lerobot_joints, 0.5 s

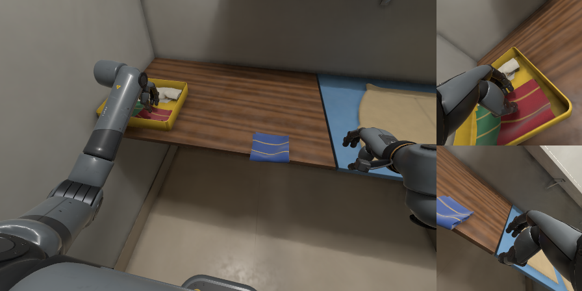R joints 93 106 -125 138 7 -39 100, 514 -279 118, 25 0 -97, 97 0 25, 50, tips 17 13 124, 27 80 125, 6 80 125, -13 40 67. L joints 27 30 2 86 28 -76 5, 668 389 57, 1 -2 -100, -100 -1 -1, 26, tips 17 -25 124, 25 -68 124, 6 -68 124, -13 -40 66. Torso joints 598. Base. Head 11 50. Camera 126 15 547, 62 13 -77, 20 -98 0
{"right_j1.pos": 93.1, "right_j2.pos": 105.6, "right_j3.pos": -125.5, "right_j4.pos": 138.4, "right_j5.pos": 7.4, "right_j6.pos": -39.0, "right_j7.pos": 99.7, "right_grip.pos": 53, "right_thumb_x.pos": 16.6, "right_thumb_y.pos": 13.3, "right_thumb_z.pos": 123.8, "right_index_x.pos": 26.6, "right_index_y.pos": 80.0, "right_index_z.pos": 124.6, "right_middle_x.pos": 5.6, "right_middle_y.pos": 80.4, "right_middle_z.pos": 124.6, "right_ring_x.pos": -13.1, "right_ring_y.pos": 40.4, "right_ring_z.pos": 66.9, "left_j1.pos": 27.1, "left_j2.pos": 30.3, "left_j3.pos": 2.1, "left_j4.pos": 86.0, "left_j5.pos": 28.1, "left_j6.pos": -75.9, "left_j7.pos": 4.8, "left_grip.pos": 27, "left_thumb_x.pos": 16.8, "left_thumb_y.pos": -25.2, "left_thumb_z.pos": 123.8, "left_index_x.pos": 25.4, "left_index_y.pos": -67.8, "left_index_z.pos": 124.1, "left_middle_x.pos": 5.6, "left_middle_y.pos": -68.0, "left_middle_z.pos": 124.4, "left_ring_x.pos": -13.1, "left_ring_y.pos": -40.2, "left_ring_z.pos": 66.3, "t1.pos": 597.6, "forward.pos": 0.0, "left.pos": 0.0, "turn_left.pos": 0.0, "pan.pos": 11.4, "tilt.pos": 50.4}

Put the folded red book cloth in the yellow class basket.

{"right_j1.pos": 93.1, "right_j2.pos": 105.6, "right_j3.pos": -125.5, "right_j4.pos": 138.4, "right_j5.pos": 7.4, "right_j6.pos": -39.0, "right_j7.pos": 99.7, "right_grip.pos": 52, "right_thumb_x.pos": 16.5, "right_thumb_y.pos": 13.4, "right_thumb_z.pos": 123.8, "right_index_x.pos": 26.4, "right_index_y.pos": 79.4, "right_index_z.pos": 124.4, "right_middle_x.pos": 5.6, "right_middle_y.pos": 79.7, "right_middle_z.pos": 124.9, "right_ring_x.pos": -13.1, "right_ring_y.pos": 40.4, "right_ring_z.pos": 67.0, "left_j1.pos": 26.5, "left_j2.pos": 29.8, "left_j3.pos": 1.9, "left_j4.pos": 85.8, "left_j5.pos": 27.8, "left_j6.pos": -74.9, "left_j7.pos": 4.9, "left_grip.pos": 27, "left_thumb_x.pos": 16.9, "left_thumb_y.pos": -25.3, "left_thumb_z.pos": 123.9, "left_index_x.pos": 25.9, "left_index_y.pos": -67.8, "left_index_z.pos": 124.1, "left_middle_x.pos": 5.6, "left_middle_y.pos": -68.0, "left_middle_z.pos": 124.3, "left_ring_x.pos": -13.4, "left_ring_y.pos": -40.9, "left_ring_z.pos": 65.9, "t1.pos": 597.6, "forward.pos": 0.0, "left.pos": 0.0, "turn_left.pos": 0.0, "pan.pos": 11.4, "tilt.pos": 50.5}
